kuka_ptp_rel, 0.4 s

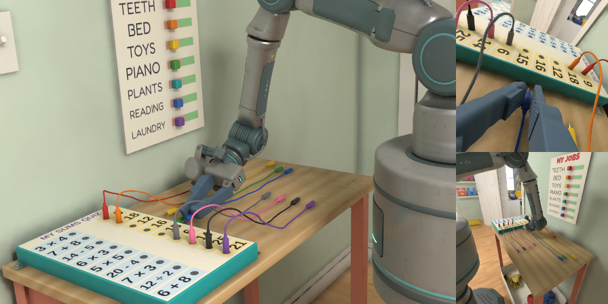R joints 35 67 97 76 64 10, 570 -112 36, 42 77 -48, 90 -43 10, 10. Torso joints 179. Base. Camera 187 1064 535, 23 -93 -29, -97 -22 -5

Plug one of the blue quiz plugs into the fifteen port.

PTP_REL {A1 -5.56, A2 -12.19, A3 9.79, A4 -2.11, A5 -17.03, A6 7.59}
GRIP(0.5)
